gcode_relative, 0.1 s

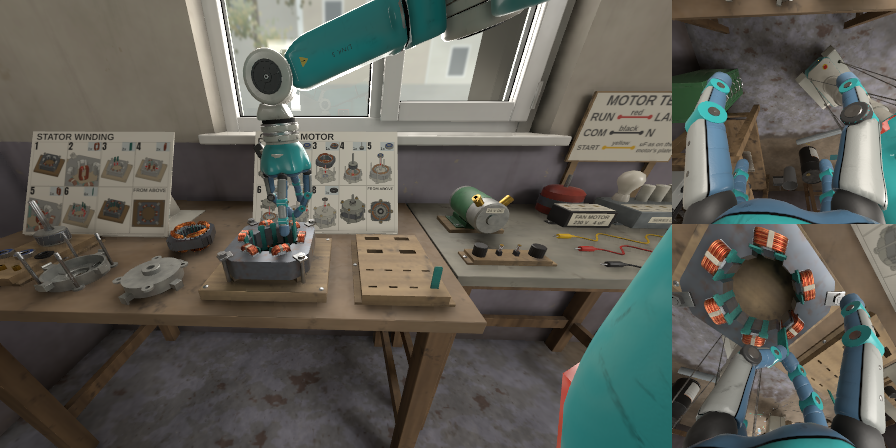R 497 -260 121, -4 -5 -100, -68 -73 6, 0, tips 0 -5 121, 76 0 122, 0 4 122, -75 0 122. L 464 168 419, 0 0 -100, 0 -100 0, 126, tips 0 73 123, 73 0 123, 0 -73 123, -73 0 123. Head -41 26. Camera 146 -61 290, 67 -59 -44, -66 -75 0

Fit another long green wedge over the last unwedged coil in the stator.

T1 G91 G1 X0.0 Y0.0 Z-2.2
